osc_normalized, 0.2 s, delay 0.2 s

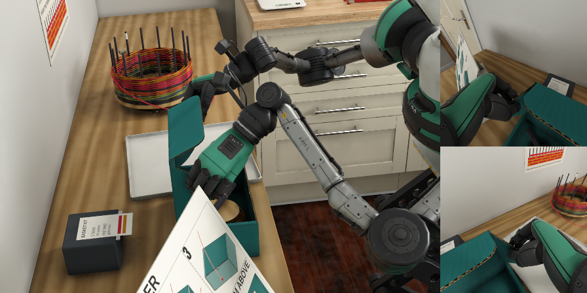R 602 -154 208, 50 38 -77, 60 -80 0, 0, tips 15 41 124, 21 55 125, 4 54 125, -12 52 121, -28 50 109. L 603 116 208, 44 -31 -84, -59 -80 -1, 0, tips 16 -40 123, 21 -56 126, 4 -53 124, -12 -54 121, -27 -51 109. Base. Camera 607 1091 856, -5 -86 -51, -99 9 -6

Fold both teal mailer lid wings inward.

[0.001, 0.002, -0.001, 0.000, 0.000, 0.000, 1.00, 0.000, 0.000, 0.000, -0.001, -0.006, -0.003, 0.000, 0.000, 0.000, 0.002, 0.011, -0.001, 0.000, 0.000, 0.000, -0.004, -0.001, -0.003, -0.008, -0.007, 0.006, 1.00, 0.000, 0.000, 0.000, 0.000, 0.000, 0.000, 0.000, 0.000, 0.000, 0.000, 0.000, 0.000, 0.000, 0.000, 0.000, 0.000, 0.000, 0.000]
